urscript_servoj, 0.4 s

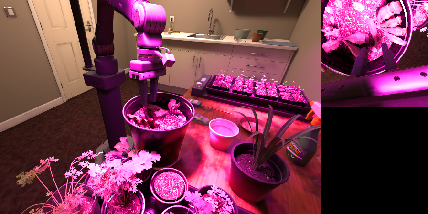R joints 33 50 52 -6 71 -19, 605 -407 236, 4 -15 -99, -21 -97 13, 31. Camera 838 -780 476, -39 76 -52, 89 46 1
servoj([0.5757, 0.8743, 0.9147, -0.1073, 1.2408, -0.3376])
rq_move(182)

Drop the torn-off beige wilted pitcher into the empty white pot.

servoj([0.6045, 0.8990, 0.9180, -0.0446, 1.2317, -0.5509])
rq_move(189)
